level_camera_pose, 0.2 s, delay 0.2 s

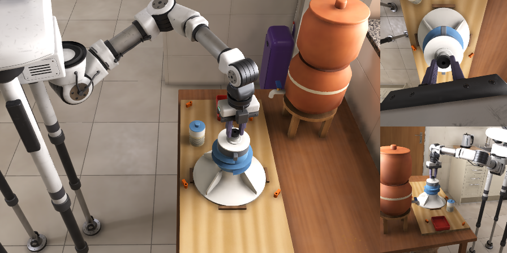R 141 835 795, 0 100 0, 97 0 24, 29. Camera 1078, 0 72 70, 100 -1 0
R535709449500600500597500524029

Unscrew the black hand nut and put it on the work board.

R535709449499600500597501524040
